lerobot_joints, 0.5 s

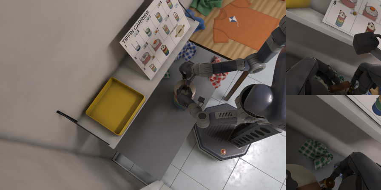R joints -51 19 3 85 -33 -84 57, 439 52 257, 1 0 -100, 98 -21 1, 8, tips 15 30 124, 16 62 125, 6 45 63, -11 43 56, -22 41 51. L joints 46 -28 -10 110 65 -64 -16, 384 140 303, 31 -83 -47, -94 -35 0, 10, tips 15 -35 124, 24 -60 125, 5 -59 125, -10 -43 56, -22 -42 51. Torso joints 843. Base. Camera 207 579 1484, 29 -21 -93, -82 -55 -13
{"right_j1.pos": -50.7, "right_j2.pos": 18.8, "right_j3.pos": 3.1, "right_j4.pos": 85.2, "right_j5.pos": -32.9, "right_j6.pos": -83.9, "right_j7.pos": 57.3, "right_grip.pos": 8, "right_thumb_x.pos": 15.3, "right_thumb_y.pos": 30.4, "right_thumb_z.pos": 123.7, "right_index_x.pos": 15.9, "right_index_y.pos": 61.7, "right_index_z.pos": 125.0, "right_middle_x.pos": 6.5, "right_middle_y.pos": 45.2, "right_middle_z.pos": 62.7, "right_ring_x.pos": -10.5, "right_ring_y.pos": 43.4, "right_ring_z.pos": 55.5, "right_little_x.pos": -22.2, "right_little_y.pos": 41.5, "right_little_z.pos": 50.7, "left_j1.pos": 45.6, "left_j2.pos": -27.5, "left_j3.pos": -10.2, "left_j4.pos": 109.7, "left_j5.pos": 64.6, "left_j6.pos": -64.2, "left_j7.pos": -15.6, "left_grip.pos": 11, "left_thumb_x.pos": 15.0, "left_thumb_y.pos": -34.6, "left_thumb_z.pos": 124.1, "left_index_x.pos": 23.9, "left_index_y.pos": -60.4, "left_index_z.pos": 125.4, "left_middle_x.pos": 4.7, "left_middle_y.pos": -59.2, "left_middle_z.pos": 125.0, "left_ring_x.pos": -9.8, "left_ring_y.pos": -43.2, "left_ring_z.pos": 55.6, "left_little_x.pos": -21.7, "left_little_y.pos": -41.7, "left_little_z.pos": 51.1, "t1.pos": 842.5, "forward.pos": 0.0, "left.pos": 0.0, "turn_left.pos": 0.0}

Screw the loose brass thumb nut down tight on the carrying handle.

{"right_j1.pos": -50.7, "right_j2.pos": 19.1, "right_j3.pos": 3.0, "right_j4.pos": 85.0, "right_j5.pos": -32.7, "right_j6.pos": -84.2, "right_j7.pos": 57.1, "right_grip.pos": 14, "right_thumb_x.pos": 14.7, "right_thumb_y.pos": 26.3, "right_thumb_z.pos": 123.9, "right_index_x.pos": 15.7, "right_index_y.pos": 65.6, "right_index_z.pos": 125.5, "right_middle_x.pos": 6.5, "right_middle_y.pos": 45.2, "right_middle_z.pos": 62.6, "right_ring_x.pos": -10.3, "right_ring_y.pos": 42.8, "right_ring_z.pos": 55.6, "right_little_x.pos": -21.7, "right_little_y.pos": 41.5, "right_little_z.pos": 51.1, "left_j1.pos": 45.6, "left_j2.pos": -27.5, "left_j3.pos": -10.3, "left_j4.pos": 109.7, "left_j5.pos": 64.5, "left_j6.pos": -64.3, "left_j7.pos": -15.5, "left_grip.pos": 0, "left_thumb_x.pos": 16.5, "left_thumb_y.pos": -53.1, "left_thumb_z.pos": 117.1, "left_index_x.pos": 22.4, "left_index_y.pos": -53.3, "left_index_z.pos": 123.3, "left_middle_x.pos": 4.8, "left_middle_y.pos": -47.4, "left_middle_z.pos": 119.1, "left_ring_x.pos": -9.9, "left_ring_y.pos": -43.4, "left_ring_z.pos": 55.2, "left_little_x.pos": -21.1, "left_little_y.pos": -40.8, "left_little_z.pos": 51.9, "t1.pos": 842.5, "forward.pos": 0.0, "left.pos": 0.0, "turn_left.pos": 0.0}
